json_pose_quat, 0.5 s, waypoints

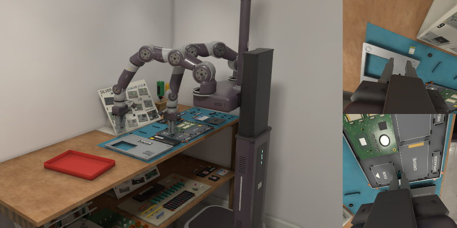R 317 126 37, -1 -1 -100, -100 1 1, 10. L 520 353 91, 1 0 -100, 15 -99 0, 34. Base. Camera -928 1764 785, 58 -76 -30, -80 -61 0
{"right": {"position": [0.317, 0.126, 0.037], "rotation": [0.005, 0.702, -0.712, 0.001], "gripper": 0.010}, "left": {"position": [0.520, 0.353, 0.091], "rotation": [0.001, -0.997, -0.077, -0.006], "gripper": 0.034}, "base": [0.000, 0.000, 0.000]}

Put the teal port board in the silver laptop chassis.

{"right": {"position": [0.317, 0.126, 0.032], "gripper": 0.000}, "left": {"position": [0.521, 0.353, 0.091]}}
